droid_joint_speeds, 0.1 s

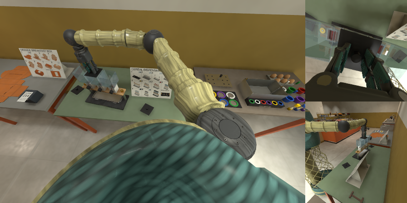R joints 90 20 89 72 -90 -88 -81, 900 -11 1114, 1 0 -100, -74 -68 -1, 40. Torso joints 810. Base. Head -34 57. Camera 108 -40 1645, 45 -30 -84, -56 -83 0

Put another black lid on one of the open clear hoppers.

[0.80, -0.07, -1.41, 0.02, 1.07, 0.84, -0.03, 0.65, 0.016, 0.000, 0.000, 0.00, 0.00, 0.00]
